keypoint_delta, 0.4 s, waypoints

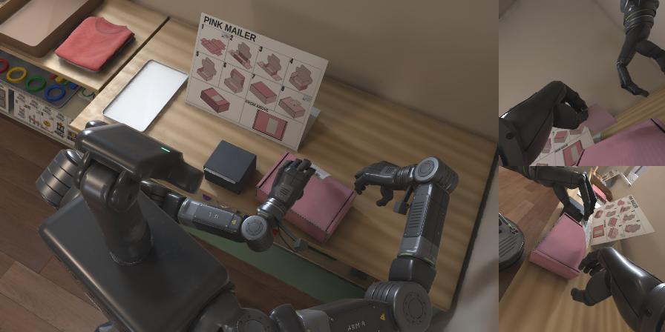R 328 1036 571, 0 100 0, -75 -1 66, 42, tips 15 18 124, 21 75 125, 4 75 125, -12 76 122, -27 78 109. L 167 1000 616, 48 51 71, -29 86 -42, 0, tips 15 -43 123, 21 -53 125, 4 -55 124, -12 -51 121, -27 -53 109. Base. Camera 1924, 1 84 54, 100 -1 0

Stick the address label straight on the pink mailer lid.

R498499500503500497496500503t500499500i500499500m500500500r500500500 L493533496502505495505497499t501492497i500508497m500502499r500501499l500499500 B500500500
